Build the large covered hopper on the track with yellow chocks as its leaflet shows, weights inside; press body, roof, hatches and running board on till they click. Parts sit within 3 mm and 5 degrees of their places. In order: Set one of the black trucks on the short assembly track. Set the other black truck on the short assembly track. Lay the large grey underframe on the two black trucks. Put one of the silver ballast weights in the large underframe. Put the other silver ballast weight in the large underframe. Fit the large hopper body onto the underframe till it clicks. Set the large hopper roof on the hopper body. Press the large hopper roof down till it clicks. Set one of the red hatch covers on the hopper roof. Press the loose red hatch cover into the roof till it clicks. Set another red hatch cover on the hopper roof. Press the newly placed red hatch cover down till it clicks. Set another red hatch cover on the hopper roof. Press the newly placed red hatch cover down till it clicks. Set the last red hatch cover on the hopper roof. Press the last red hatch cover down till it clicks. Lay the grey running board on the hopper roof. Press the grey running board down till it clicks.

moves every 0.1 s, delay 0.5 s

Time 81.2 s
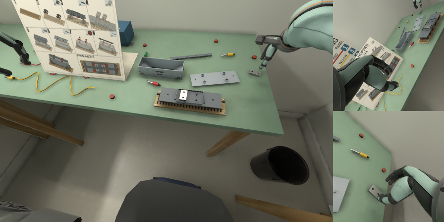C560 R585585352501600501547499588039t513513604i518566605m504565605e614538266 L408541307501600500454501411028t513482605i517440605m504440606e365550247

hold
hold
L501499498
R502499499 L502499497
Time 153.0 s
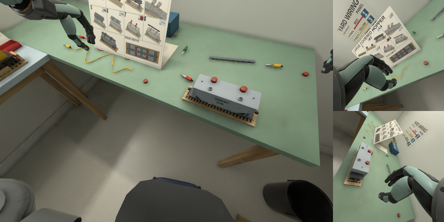C560 R592550300498600503457497590029t513519604i518561605m503560606e627516209 L444553337500600501484501401026t513479604i517441605m504439605e380538280

R527488488499509499500 L525532507501497500500e523526514
R519491491499506499500 L519529505
R511493494499504499500 L513524503
R505496497 L507518501500499499500
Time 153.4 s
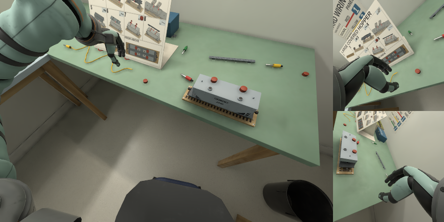C560 R607544294499600501479498598029t513519604i518561605m503560606e622509200 L457568341500600501488501401033t513484604i517438605m504438605e387547289

L503512500
L500505500
hold
hold
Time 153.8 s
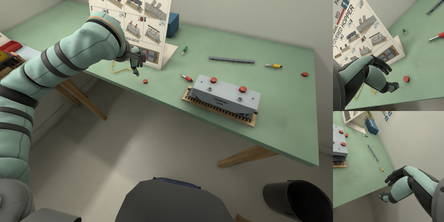C560 R618540290500600500491500600029t513519604i518561605m503560606e619507195 L468583345500600501491501400033t513484604i517438605m504438605e398559297

hold
hold
L499499500
R498498499 L498498501
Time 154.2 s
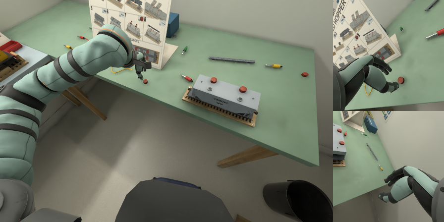C560 R619539290500600500492500600029t513519604i518561605m503560606e619507195 L470587345500600501492501400033t513484604i517438605m504438605e399562297

hold
L499498500
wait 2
L500502498
L500508498
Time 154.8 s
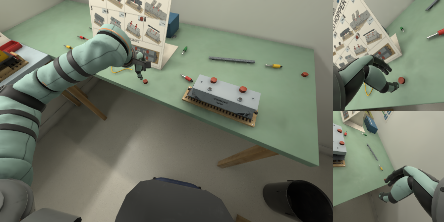C560 R619539290500600500492500600029t513519604i518561605m503560606e619507195 L469587346500600501492501400033t513484604i517438605m504438605e399562296

L500516498
L500521499
L499518499
L499510499
L500505499
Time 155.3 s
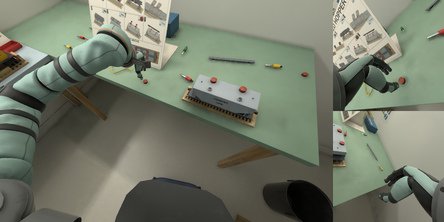C560 R619539290500600500492500600029t513519604i518561605m503560606e619507195 L469588346500600501492501400033t513484604i517438605m504438605e399563296

L500503499
hold
hold
Lt500500501
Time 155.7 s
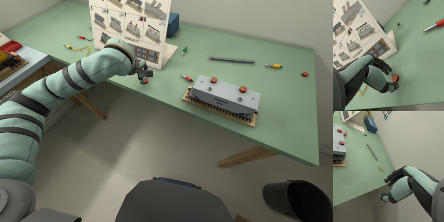C560 R619539290500600500492500600029t513519604i518561605m503560606e619507195 L469595346500600501492501400033t513484604i517438605m504438605e399567295

hold
Lt500499500i500502500m500502500
Lt500495500i500504500m500505500
L499500499
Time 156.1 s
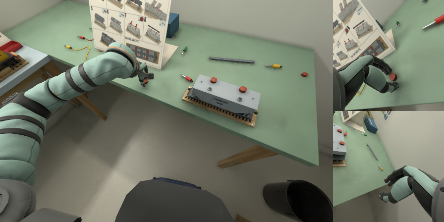C560 R619539290500600500492500600029t513519604i518561605m503560606e619507195 L470597346500600501492501400033t513483604i517438605m504438605e399568295

Li500504500m500505500
Lt500495500i500504500m500505500
Lt500495500i500504500m500505500
Lt500494500i500504500m500505500
Lt500494500i500504500m500505500
Lt500493499i500504500m500505500
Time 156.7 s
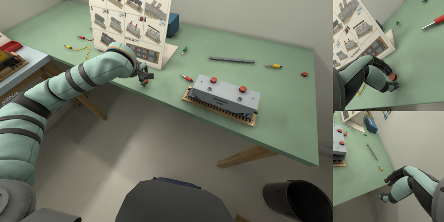C560 R619539290500600500492500600029t513519604i518561605m503560606e619507195 L470597346500600501492501400028t513482605i517441605m504442605e399568295

Lt500493499i500504500m500505500
Lt500493499i500504500m500505500
Lt500497500i500501500m500500499
Lt501493498i500503499m500501499
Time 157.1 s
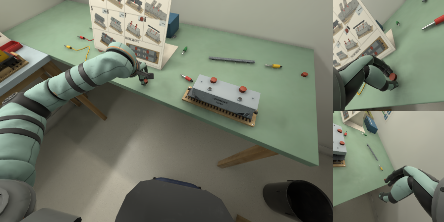C560 R619539290500600500492500600029t513519604i518561605m503560606e619507195 L470597346500600501492501400019t513479605i517446605m504448605e399568295

Lt501490497i500504498
Lm500502499
Lt501490497i500506498m500503499
L499499500
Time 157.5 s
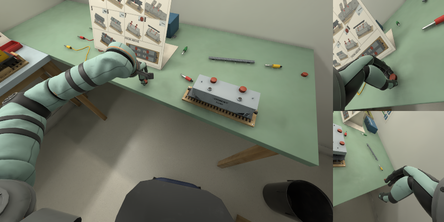C560 R619539290500600500492500600029t513519604i518561605m503560606e619507195 L470597346500600501492501400014t513477605i517449606m504452606e399568295

L499493500
L500485499t500491498
L502474497501499500500
L505466495
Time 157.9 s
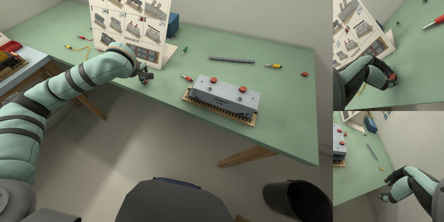C560 R619539290500600500492500600029t513519604i518561605m503560606e619507195 L470597346500600501492501400013t513476604i518449605m503452605e399568295

L513460492500498500500
L522459487
L531463483500498500500
L537470479500497500500
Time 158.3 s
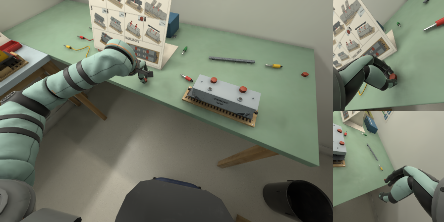C560 R619539290500600500492500600029t513519604i518561605m503560606e619507194 L470594346500600501492501400012t513475604i518449605m503452605e399566295

L541476477499497500500
L543481476499498500500
L544485475500498500500e545476512
L545488475500498499500e547479509
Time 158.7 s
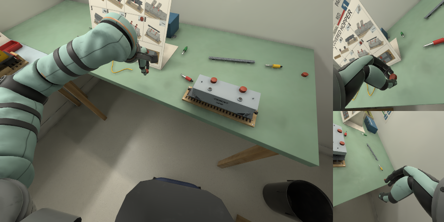C560 R619539290500600500492500600029t513519604i518561605m503560606e619507195 L476578343500600502494502400012t512475604i518449605m503452605e404556301

L545491474500498499500
L544493475500498499500e547470499
L541496477500498499500t502491498m500504498e544477496
L536501478500498499500
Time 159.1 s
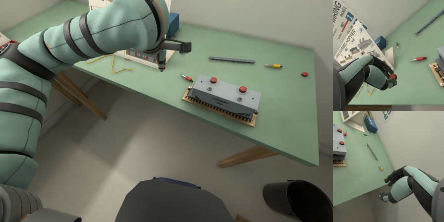C560 R619539290500600500492500600029t513519604i518561605m503560606e619507195 L493568333500600501498501400012t512475604i518449605m503452605e420542309

L528508483
L519513489
L509513493500500499500
L502511497
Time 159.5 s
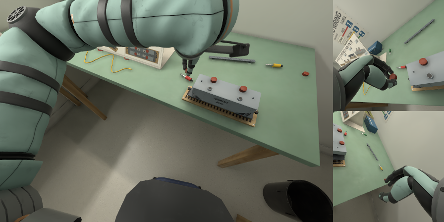C560 R619539290500600500492500600029t513519604i518561605m503560606e619507194 L514564322500600502502502400012t512475604i518449605m503452605e441528311

hold
hold
L499499499
hold
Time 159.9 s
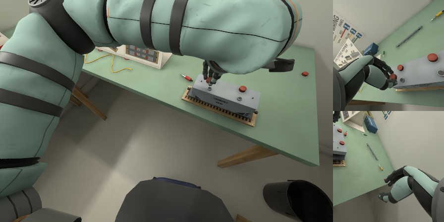C560 R618539290500600500492500600029t513519604i518561605m503560606e618507195 L527568316500600502504502400012t513475605i518449605m503453605e455526309

hold
L498501499
L498503499
L498503499
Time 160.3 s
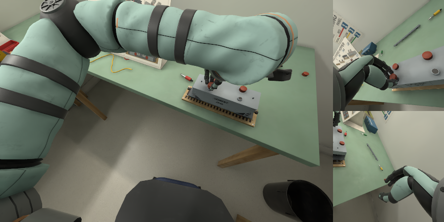C560 R618539290500600500492500600029t513519604i518561605m503560606e619507194 L528571315500600502504502400012t513475605i518449605m503453605e456527309

L499503499
L499502499
L499501499
L498501499e500507501
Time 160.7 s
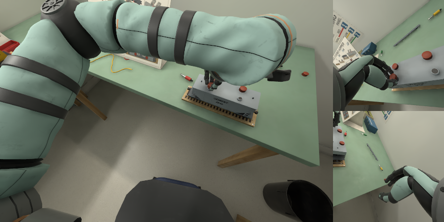C560 R618539290500600500492500600029t513519604i518561605m503560606e619507194 L528572315500600502504502400012t513475605i518449605m503453605e456528309

L498502499e501508501
Lt500491498i499507498m501502500e502505500
L499500500
hold
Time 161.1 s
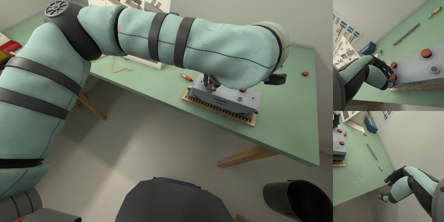C560 R618539290500600500492500600029t513519604i518561605m503560606e619507194 L528574315500600502504502400012t513475605i518449605m503453605e456529310

L499500499
Lt500493498i500504499
Lt500497500i500502500m500501500
L499499499t500501500i500499500m500499500
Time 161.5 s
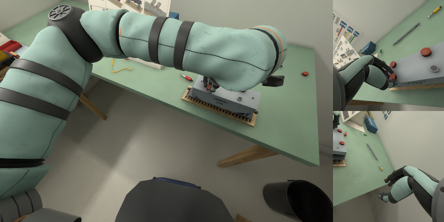C560 R618539290500600500492500600029t513519604i518561605m503560606e619507195 L528574315500600502504502400012t513476605i518449605m503453605e456531310

Lt500501500i500499500
L499499498t500502500i500498500m500498500
L499498498t500502500i500497500m500497500
L499496498t500505500i500494500m500492500
L499494499i500493500m500489500
L498492500t500503500
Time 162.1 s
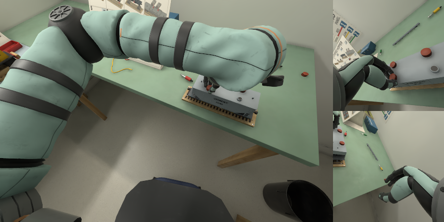C560 R618539290500600500492500600029t513519604i518561605m503560606e619507195 L528574315500600502504502400014t512477605i518449606m504452606e456531310

L498491504502500501500
L498491509504499501500
L498493512504499500500t500499500
L497496512504500500500
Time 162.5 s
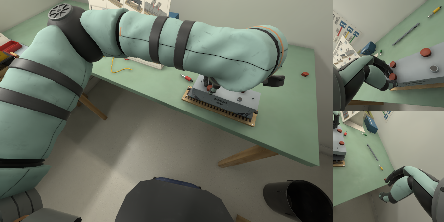C560 R618539290500600500492500600029t513519604i518561605m503560606e619507194 L528574315500600502504502400020t512479605i518445605m504449605e456530310

L497500507e498511502
L498502502
L499504499
L499504498
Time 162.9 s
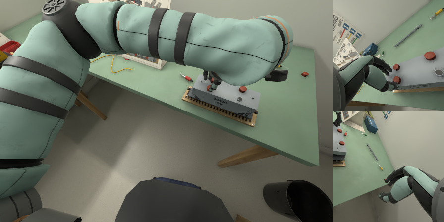C560 R618539290500600500492500600029t513519604i518561605m503560606e619507195 L528571317499600505505505400030t512482605i518440606m504440606e456528309

L499506499
L499507500t501502500
L499507500
Lt501504500
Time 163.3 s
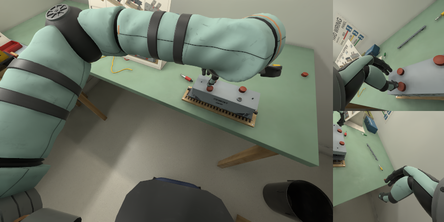C560 R618539290500600500492500600029t513519604i518561605m503560606e619507195 L527572321499600508505508400029t512481605i518440606m504440606e455531310

Lt502504501
hold
L499504500501500500500t502504501
L499501500t502505501
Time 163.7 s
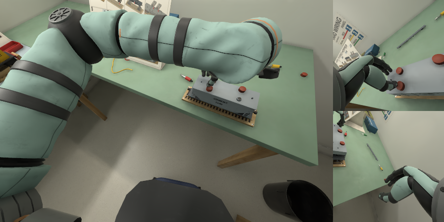C560 R619540290500600500492500600029t513519604i518561605m503560606e619507195 L527572322500600508505508400027t512479604i518440606m504440606e455532311

L499497500
L499494499
L499494498t502503501
Lt500499500
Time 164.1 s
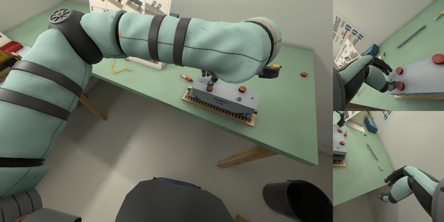C560 R619540291500600500492500600029t513519604i518561605m503560606e619507196 L527572322500600507505507400027t512480604i518440606m504440606e455532311

Lt499498500
Lt499497500
R499500500t500498500i500502500m500502499 L498498499
R501503504 L496492499
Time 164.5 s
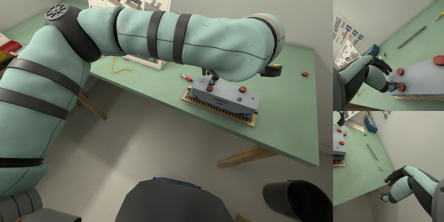C560 R618539290500600500492500600029t513519604i518561605m503560606e619507194 L527571321500600508505508400032t514484605i518440606m504440606e455530310

R502507510m500502500 L492486498
R504513519 L481484497
R506518527501499500500 L469483496499500500500e471490502
R509523533501498500500 L459480496e461483499
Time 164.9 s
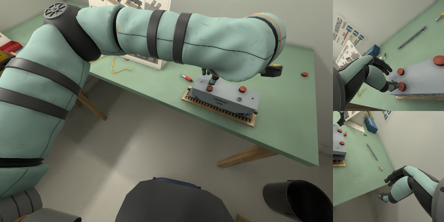C560 R618540290500600500492500600030t513518604i518561605m503561605e619507195 L527571321500600508505508400030t513482605i518440606m504440606e455530310

R510527538501498500500 L452478495e454477494
R510528540501498499500 L450476494499500501500e451478490
R510529540501498499500 L450476493498500501500e449485488
R511530541501498499500 L450477494e449492486
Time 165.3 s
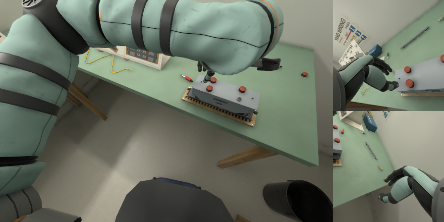C560 R620544297500600500491500600033t513517604i518562605m503563605e621509200 L521565320500600508504508400029t513482605i518440606m504440606e451526310

R511529542501498499500 L449476495e450493481
R510529541501498499500 L449477494498500501500e451497478
R510529540501498499500 L450477494
R509528537502498499500 L449477494498500501500
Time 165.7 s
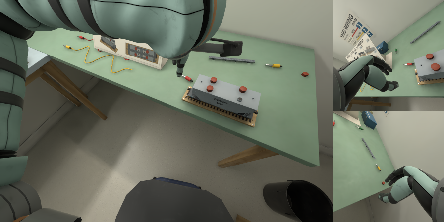C560 R625556313499600500488500599033t513517604i518562605m503563605e629522216 L501556318500600508504508400029t513482605i518440606m504440606e431516307

R508527532 L449477494
R506523525501499498500 L450476494
R504520518 L450477494498500500500
R503516510 L449477493
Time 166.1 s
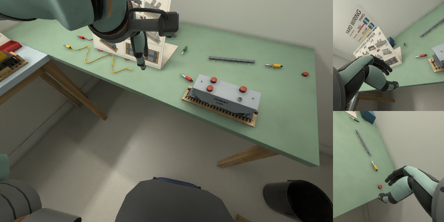C560 R630570332498600500485500599033t513517604i518562605m503563605e629538235 L479547315500600506504506400029t513482605i518440606m504440606e409513298

R501511504501500499500 L449477494
R500504501 L450476494499500501500
L450476494
L450477494499500501500
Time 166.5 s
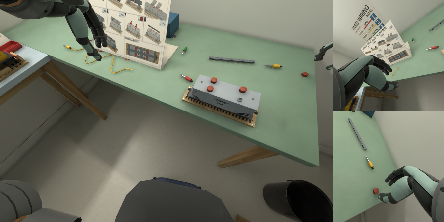C560 R634582345499600501482499598033t513517604i518562605m503563605e624547251 L458537313500600504503504400029t513482605i518440606m504440606e389513282

L451478494
L454479494499500501500
L458481495
L465484496
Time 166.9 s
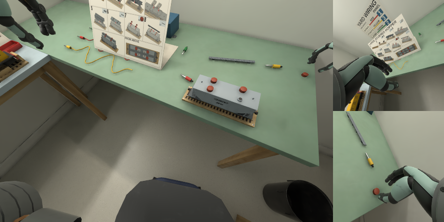C560 R635587348499600501482499598033t513517604i518562605m503563605e622550254 L436528310500600502503502400029t513482605i518440606m504440606e375515261

L472486496
L480490497499499500500
L487493498
L493496498500500501500
